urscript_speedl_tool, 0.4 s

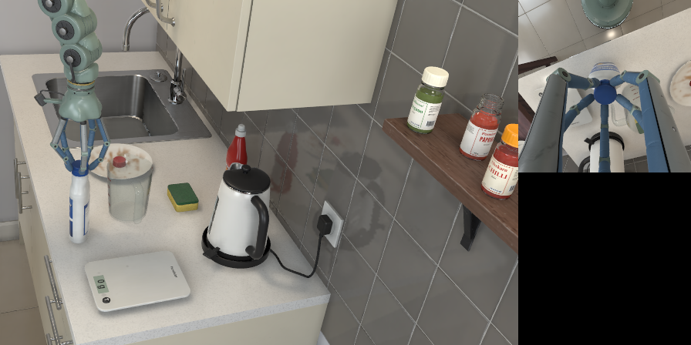R -298 885 1365, 0 100 0, 78 0 63, 37, tips 0 -24 192, 24 -8 193, 15 20 193, -14 20 193, -22 -7 193. Camera 1100, 8 52 85, 99 -15 0

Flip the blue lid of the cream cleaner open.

speedl(in_tool([0.000, 0.000, 0.000, 0.00, 0.00, 0.00]), a=5)
rq_move(227)
set_thumb([0.000, 0.032, -0.011])
set_index([-0.043, 0.013, -0.018])
set_middle([-0.027, -0.038, -0.018])
set_ring([0.029, -0.037, -0.018])
set_little([0.045, 0.016, -0.018])
